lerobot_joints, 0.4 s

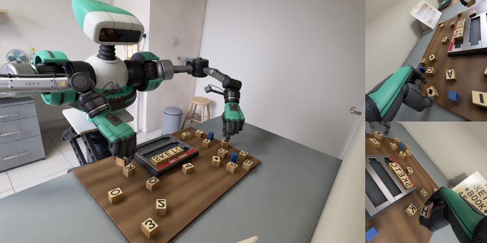R joints 123 71 -101 132 75 -63 44, 473 -166 82, 2 0 -100, 93 37 2, 14, tips 15 26 124, 15 65 125, 6 44 69, -10 40 61, -21 39 55. L joints 121 72 -108 104 108 -48 -19, 555 253 55, 6 -6 -100, -70 71 -8, 23, tips 15 -20 124, 15 -74 125, 6 -43 74, -10 -40 66, -22 -40 59. Torso joints 170. Base. Camera 910 -423 429, -60 68 -41, 71 69 10
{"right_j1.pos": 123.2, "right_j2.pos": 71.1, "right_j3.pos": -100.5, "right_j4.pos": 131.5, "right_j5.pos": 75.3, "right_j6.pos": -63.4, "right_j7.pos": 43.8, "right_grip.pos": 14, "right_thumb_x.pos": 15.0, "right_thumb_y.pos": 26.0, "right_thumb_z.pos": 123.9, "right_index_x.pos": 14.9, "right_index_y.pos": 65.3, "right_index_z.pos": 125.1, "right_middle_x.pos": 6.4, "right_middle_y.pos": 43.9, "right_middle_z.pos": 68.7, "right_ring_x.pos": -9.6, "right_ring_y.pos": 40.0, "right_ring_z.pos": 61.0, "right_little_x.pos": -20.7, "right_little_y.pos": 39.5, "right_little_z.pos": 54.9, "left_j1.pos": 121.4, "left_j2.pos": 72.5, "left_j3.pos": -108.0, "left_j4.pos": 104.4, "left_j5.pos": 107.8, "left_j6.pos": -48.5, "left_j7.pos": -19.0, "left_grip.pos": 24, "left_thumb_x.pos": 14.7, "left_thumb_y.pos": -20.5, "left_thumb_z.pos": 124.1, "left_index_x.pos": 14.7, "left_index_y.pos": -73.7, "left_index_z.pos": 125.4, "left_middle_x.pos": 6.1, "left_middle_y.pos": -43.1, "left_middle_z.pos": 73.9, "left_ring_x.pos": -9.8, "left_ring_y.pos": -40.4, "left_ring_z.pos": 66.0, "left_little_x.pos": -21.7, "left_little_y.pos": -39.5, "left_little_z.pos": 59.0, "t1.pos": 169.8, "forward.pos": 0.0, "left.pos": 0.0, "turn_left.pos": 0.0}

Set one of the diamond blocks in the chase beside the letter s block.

{"right_j1.pos": 124.7, "right_j2.pos": 47.9, "right_j3.pos": -99.3, "right_j4.pos": 127.7, "right_j5.pos": 66.5, "right_j6.pos": -72.3, "right_j7.pos": 73.0, "right_grip.pos": 1, "right_thumb_x.pos": 16.1, "right_thumb_y.pos": 43.6, "right_thumb_z.pos": 119.1, "right_index_x.pos": 17.3, "right_index_y.pos": 48.3, "right_index_z.pos": 119.4, "right_middle_x.pos": 6.5, "right_middle_y.pos": 43.9, "right_middle_z.pos": 64.8, "right_ring_x.pos": -9.6, "right_ring_y.pos": 41.0, "right_ring_z.pos": 57.3, "right_little_x.pos": -21.0, "right_little_y.pos": 40.6, "right_little_z.pos": 52.5, "left_j1.pos": 121.6, "left_j2.pos": 72.6, "left_j3.pos": -107.9, "left_j4.pos": 104.5, "left_j5.pos": 107.8, "left_j6.pos": -48.7, "left_j7.pos": -19.0, "left_grip.pos": 24, "left_thumb_x.pos": 14.8, "left_thumb_y.pos": -20.3, "left_thumb_z.pos": 124.1, "left_index_x.pos": 14.5, "left_index_y.pos": -73.4, "left_index_z.pos": 125.4, "left_middle_x.pos": 6.0, "left_middle_y.pos": -43.6, "left_middle_z.pos": 73.8, "left_ring_x.pos": -9.8, "left_ring_y.pos": -40.4, "left_ring_z.pos": 66.1, "left_little_x.pos": -21.6, "left_little_y.pos": -39.5, "left_little_z.pos": 59.1, "t1.pos": 168.3, "forward.pos": 0.2, "left.pos": -0.1, "turn_left.pos": 0.0}
